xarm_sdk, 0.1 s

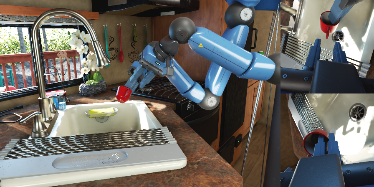R 478 -487 127, 73 -8 -68, -67 -28 -69, 8. L 510 -399 190, 9 -69 -72, -70 47 -54, 28. Camera 1082 91 339, -74 -62 -25, -64 77 -2
right.set_servo_cartesian([478.1, -486.8, 126.9, -134.8, -15.0, -82.2])
right.set_gripper_position(75)
left.set_servo_cartesian([509.8, -399.1, 189.8, -143.2, -26.3, -141.8])
left.set_gripper_position(257)

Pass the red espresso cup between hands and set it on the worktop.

right.set_servo_cartesian([477.9, -487.0, 127.2, -134.7, -14.9, -82.3])
right.set_gripper_position(0)
left.set_servo_cartesian([511.8, -405.5, 184.5, -144.1, -27.0, -141.9])
